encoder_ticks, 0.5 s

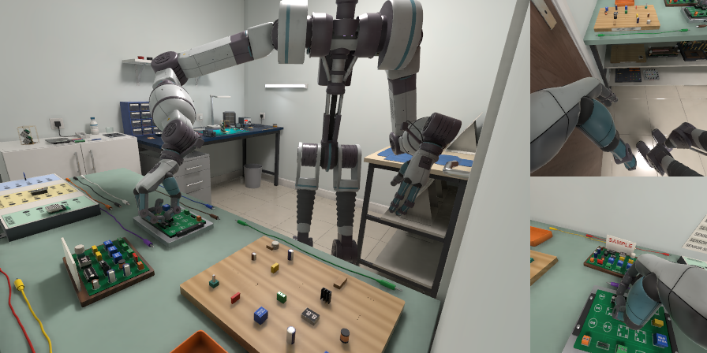R joints -1 76 -28 112 18 -43 106, 519 -503 39, 22 26 -94, 76 -65 -1, 0, tips 24 46 134, 28 67 136, 9 54 93. L joints -22 19 5 138 38 -91 10, 256 187 50, -40 -26 -88, -91 25 34, 119, tips 21 14 152, 30 -130 154, 6 -130 154. Torso joints 569. Base. Camera 1132 -182 376, -95 -8 -31, -9 100 2
2040,2916,1735,3317,2248,1560,3252,0,24,46,134,28,67,136,9,54,93,1802,2260,2101,3624,2475,1011,2159,119,21,14,152,30,-130,154,6,-130,154,569,0,0,2048

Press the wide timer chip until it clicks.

2043,2898,1730,3301,2239,1565,3243,0,24,50,132,29,62,134,9,54,89,1804,2260,2099,3623,2474,1009,2160,119,21,13,152,30,-130,154,6,-130,154,569,0,0,2048
